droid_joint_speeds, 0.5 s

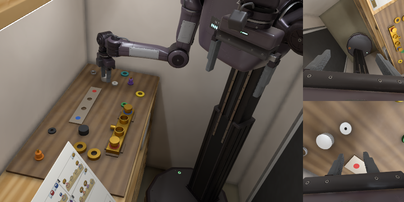R joints -1 2 41 92 42 -94 96, 307 -504 82, 0 1 -100, -2 100 1, 46. L joints 166 47 -132 126 -83 48 164, 354 229 532, 0 0 -100, 19 -98 0, 110. Torso joints 935. Base. Camera 786 507 809, -49 -62 -61, -83 54 11

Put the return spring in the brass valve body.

[0.46, 0.50, 0.52, -0.89, -0.60, 0.25, -0.66, 0.58, 0.00, 0.00, 0.00, 0.00, 0.00, 0.00, 0.00, 0.00, 0.000, 0.000, 0.000, 0.000]
